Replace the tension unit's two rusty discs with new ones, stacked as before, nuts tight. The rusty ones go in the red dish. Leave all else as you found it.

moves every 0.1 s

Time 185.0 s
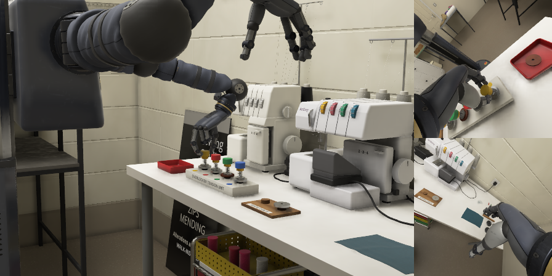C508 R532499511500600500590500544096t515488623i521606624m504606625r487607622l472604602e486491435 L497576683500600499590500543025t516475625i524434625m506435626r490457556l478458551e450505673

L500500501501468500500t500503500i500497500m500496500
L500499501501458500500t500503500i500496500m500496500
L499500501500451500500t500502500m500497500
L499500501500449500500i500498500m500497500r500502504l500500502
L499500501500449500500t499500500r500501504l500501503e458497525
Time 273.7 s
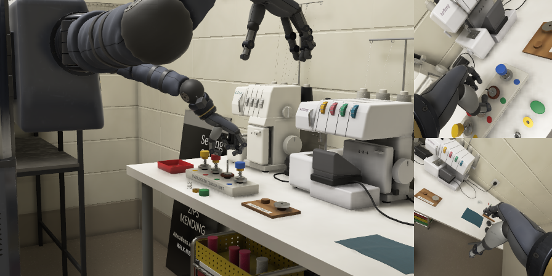C508 R532499511500600500590500544096t515488623i521606624m504606625r487607622l472604602e486491435 L514575653499600499401499488018t517476606i517430608m506457574r490460566l479461560e422503688

L503505500501499499500
hold
L500501500500500500500
hold
hold
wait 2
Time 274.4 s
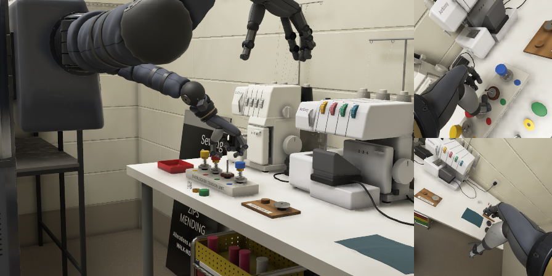C508 R532499511500600500590500544096t515488623i521606624m504606625r487607622l472604602e486491435 L515576653500600500401500488018t517476606i517430608m506457574r490460566l479461560e423504688

L499502500t500502500i500499500
L499506500
L499512500t500501500e502503499
L500517501e504504498
L500518501
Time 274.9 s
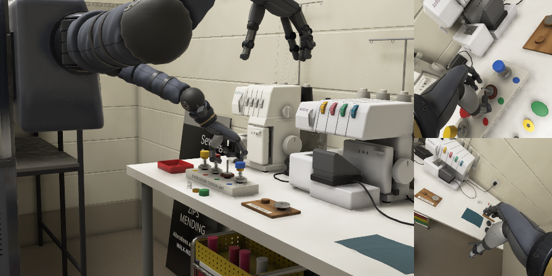C508 R532499511500600500590500544096t515488623i521606624m504606625r487607622l472604602e486491435 L515582654500600500401500488020t517478606i517429608m506457574r490460566l479461560e424505687

L499518500
L500515499
L500511500
L500506500
L500503500
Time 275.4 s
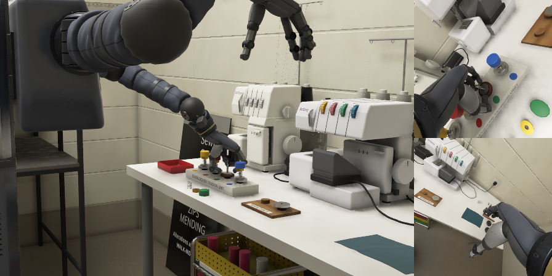C508 R532499511500600500590500544096t515488623i521606624m504606625r487607622l472604602e486491435 L515588654500600500401500488020t517478606i517429608m506457574r490460566l479461560e424509686

hold
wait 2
L500501500t500498499i500502499
L500502500t500492498i501508497m500500498r500500498l500500498
L500503500t500497499i500503499m500499500r499500500l500500499
L500503500t501491498i501508498m500500498r500500498l500500498
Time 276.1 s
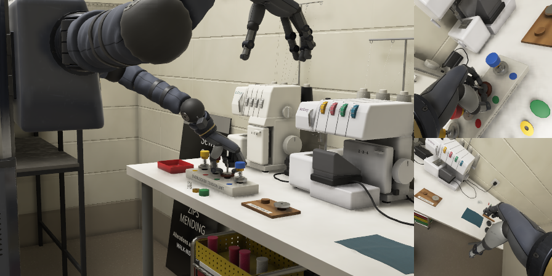C508 R532499511500600500590500544096t515488623i521606624m504606625r487607622l472604602e486491435 L515589654500600500401500488013t517473605i518434606m506457573r490460565l478461559e425510686

L500502500t500502501i500500501m500500501r500500501l500500501
Lt500498500i500504500m500500498r500500498l501500498
Lt500499500i500503500m500500497r500500497l501499497
Lt500498500
Lt500499500i500502500m500500497r500500497l500500498
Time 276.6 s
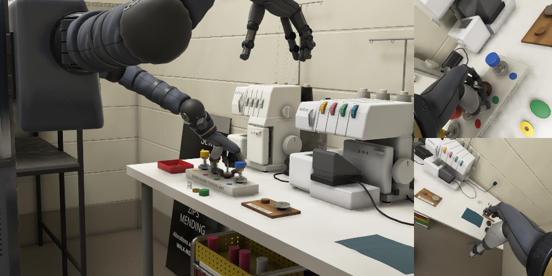C508 R532499511500600500590500544096t515488623i521606624m504606625r487607622l472604602e486491435 L515589654500600500401500488012t517472606i518435607m507457570r490460562l479460556e425510686

Lt501496499i501505499m500500497r500499498l500500498
Lt501493497i501508497m500500497r500499498
Lm500500497r500499498l500499498
Lt501492497i502509497m500500497r500499497l500499498
L499501500m500500497l500499498
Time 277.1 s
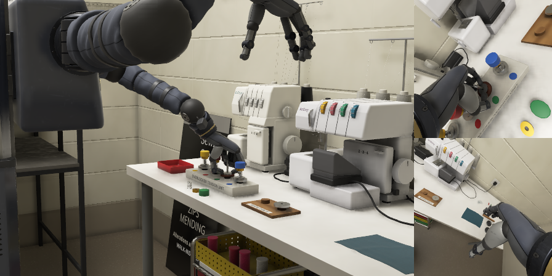C508 R532499511500600500590500544096t515488623i521606624m504606625r487607622l472604602e486491435 L515589654500600500401500488011t517472606i518435607m507457565r490458558l478459553e425510686

L499500500m500499498l500499498
L500500500m500499498r499499499
hold
hold
L500498500
L500495500
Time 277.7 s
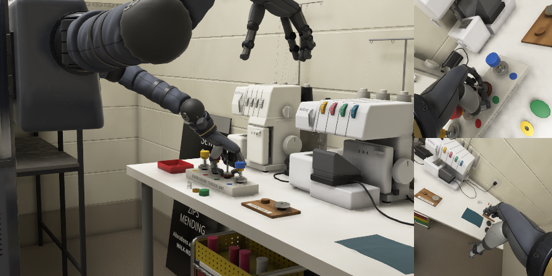C508 R532499511500600500590500543096t515488623i521606624m504606625r487607622l472604602e486491435 L515589654500600500401500488012t517472607i518435608m507456563r490458557l478458551e425509686

L500490500
L500485500
L500482500
L500481500
L500481500
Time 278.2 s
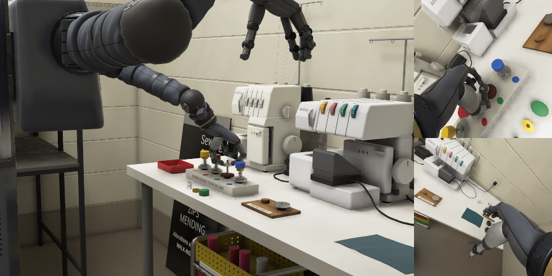C508 R532499511500600500590500544096t515488623i521606624m504606625r487607622l472604602e486491435 L515582654500600500401500488011t518472607i518435608m507456563r490458557l478458551e423506687

L499480499e498489502
L495479497500502500500e495487503
L490480495500504500500e491487504
L481487489500508500500
L472494485500512500500
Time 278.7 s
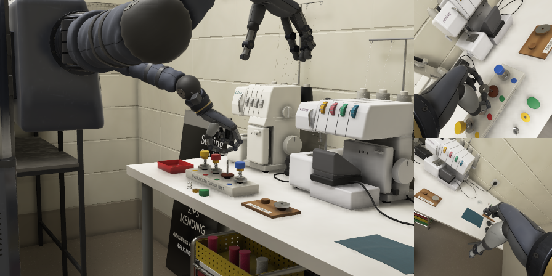C508 R532499511500600500590500544096t515488623i521606624m504606625r487607622l472604602e486491435 L512572652500600500400500492011t518472607i519435608m507456563r490458557l478458551e419500689

L466502481500515500500
L464508480500516500500
L469521482499514501500
L477533486499510501500
L486539492500506500500e501514498
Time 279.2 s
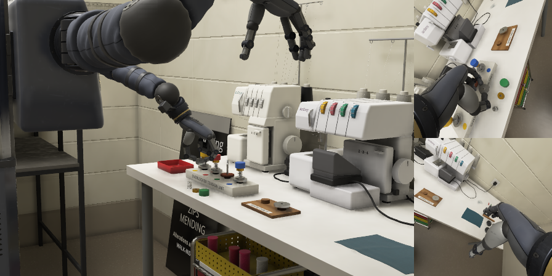C508 R532499511500600500590500544096t515488623i521606624m504606625r487607622l472604602e486491435 L494579641500600500402500519011t518472607i519435608m507456563r490458557l478458551e409503691

L493538496500504500500e503515498
L497532498e505515497
L499526500
L500518500
L500512500
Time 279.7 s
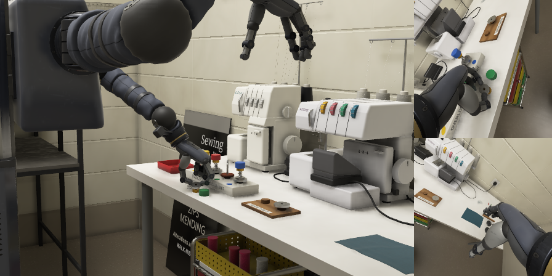C508 R532499511500600500590500544096t515488623i521606624m504606625r487607622l472604602e486491435 L492595640500600500403500523011t518472607i519435608m507456563r490458557l478458551e411511689

L500507500
L500504500
L500502500
hold
hold
Lt500496498i500505498
